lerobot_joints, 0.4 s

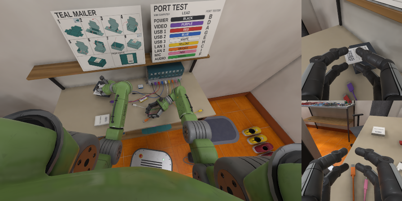R joints -9 -3 69 11 121 -147 35, 379 58 95, -59 73 -34, 78 62 0, 13, tips 18 -15 147, 18 14 147, -18 15 147, -18 -14 147. L joints 0 -34 72 72 93 99 -57, 495 406 187, 31 83 -47, 94 -35 0, 13, tips 18 15 146, 18 -14 147, -18 -14 147, -18 15 147. Torso joints 703. Base. Camera 100 10 735, 52 7 -85, 13 -99 0
{"right_j1.pos": -9.0, "right_j2.pos": -2.6, "right_j3.pos": 68.6, "right_j4.pos": 11.1, "right_j5.pos": 120.9, "right_j6.pos": -146.5, "right_j7.pos": 35.0, "right_grip.pos": 11, "right_thumb_x.pos": 18.4, "right_thumb_y.pos": -14.9, "right_thumb_z.pos": 146.7, "right_index_x.pos": 18.4, "right_index_y.pos": 14.5, "right_index_z.pos": 146.7, "right_middle_x.pos": -18.4, "right_middle_y.pos": 14.7, "right_middle_z.pos": 146.7, "right_ring_x.pos": -18.4, "right_ring_y.pos": -14.2, "right_ring_z.pos": 146.7, "left_j1.pos": -0.1, "left_j2.pos": -34.3, "left_j3.pos": 71.8, "left_j4.pos": 71.8, "left_j5.pos": 92.8, "left_j6.pos": 98.8, "left_j7.pos": -56.8, "left_grip.pos": 10, "left_thumb_x.pos": 18.4, "left_thumb_y.pos": 14.7, "left_thumb_z.pos": 146.5, "left_index_x.pos": 18.4, "left_index_y.pos": -14.5, "left_index_z.pos": 146.6, "left_middle_x.pos": -18.4, "left_middle_y.pos": -14.5, "left_middle_z.pos": 146.6, "left_ring_x.pos": -18.4, "left_ring_y.pos": 14.5, "left_ring_z.pos": 146.6, "t1.pos": 702.7, "forward.pos": 0.0, "left.pos": 0.0, "turn_left.pos": 0.0}

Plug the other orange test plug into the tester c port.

{"right_j1.pos": -6.7, "right_j2.pos": 6.5, "right_j3.pos": 51.7, "right_j4.pos": 12.2, "right_j5.pos": 114.8, "right_j6.pos": -143.2, "right_j7.pos": 24.9, "right_grip.pos": 11, "right_thumb_x.pos": 18.4, "right_thumb_y.pos": -15.0, "right_thumb_z.pos": 146.7, "right_index_x.pos": 18.4, "right_index_y.pos": 14.7, "right_index_z.pos": 146.1, "right_middle_x.pos": -18.4, "right_middle_y.pos": 14.6, "right_middle_z.pos": 146.7, "right_ring_x.pos": -18.4, "right_ring_y.pos": -14.2, "right_ring_z.pos": 146.8, "left_j1.pos": -0.1, "left_j2.pos": -34.4, "left_j3.pos": 71.8, "left_j4.pos": 72.0, "left_j5.pos": 92.9, "left_j6.pos": 98.9, "left_j7.pos": -56.9, "left_grip.pos": 10, "left_thumb_x.pos": 18.4, "left_thumb_y.pos": 14.8, "left_thumb_z.pos": 147.0, "left_index_x.pos": 18.4, "left_index_y.pos": -14.8, "left_index_z.pos": 146.7, "left_middle_x.pos": -18.4, "left_middle_y.pos": -14.7, "left_middle_z.pos": 146.7, "left_ring_x.pos": -18.4, "left_ring_y.pos": 14.8, "left_ring_z.pos": 146.7, "t1.pos": 702.3, "forward.pos": 0.2, "left.pos": 0.1, "turn_left.pos": 0.0}
